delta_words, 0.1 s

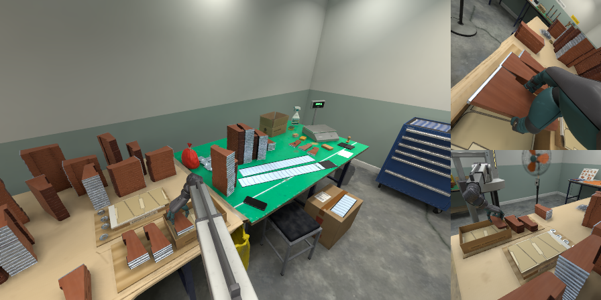R -248 783 669, 0 100 -1, -85 -1 -52, 59, tips 16 11 122, 23 85 123, 6 85 123, -8 28 64, -17 31 56. Base. Camera 904, 0 48 88, 100 0 0

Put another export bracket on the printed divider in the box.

R right 6 down 3 away 4 tipaway 0 close 15t502531493i499487500m500481496r500500498l500500502 B500500500
